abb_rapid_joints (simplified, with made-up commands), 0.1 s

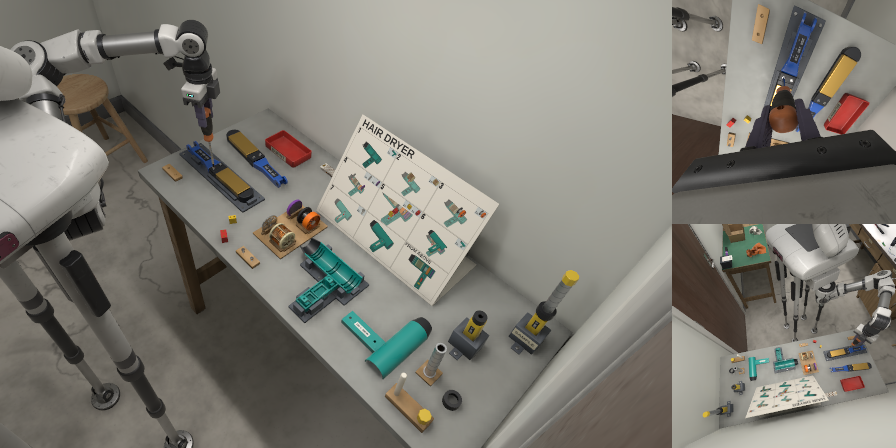R joints -59 116 71 110 60 97 -163, 652 -25 213, 1 0 -100, 96 27 1, 31. Torso joints 507. Base. Camera -141 -793 1021, 60 27 -75, 48 -87 7
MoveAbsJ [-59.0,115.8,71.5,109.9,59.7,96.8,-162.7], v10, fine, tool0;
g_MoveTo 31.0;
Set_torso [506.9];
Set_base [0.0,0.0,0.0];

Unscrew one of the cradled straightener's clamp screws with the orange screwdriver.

MoveAbsJ [-58.9,116.0,71.5,109.6,59.3,97.1,-162.7], v20, fine, tool0;
g_MoveTo 21.3;
Set_base [0.0,-0.1,0.0];
